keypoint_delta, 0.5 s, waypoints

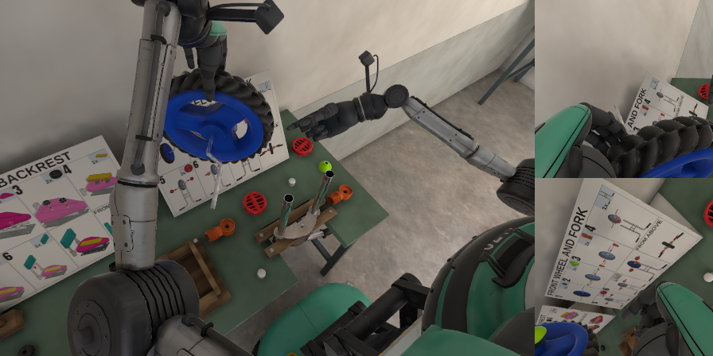R 100 506 474, -89 -1 -46, -28 81 52, 35, tips 15 13 125, 15 81 126, 7 44 75, -10 41 66, -22 39 59. L -75 341 413, -5 100 -2, -9 -3 -100, 44, tips 15 -17 125, 21 -76 126, 4 -76 125, -12 -75 123, -28 -71 109. Base. Camera 804, 5 84 54, 100 -5 0

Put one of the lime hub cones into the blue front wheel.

R535527548528562462521544480t500500500i500500500m500500500r500500499l500500500 L491497515526499506488502473t502453481i499528492m501518494r501508499l500500500 B500500500
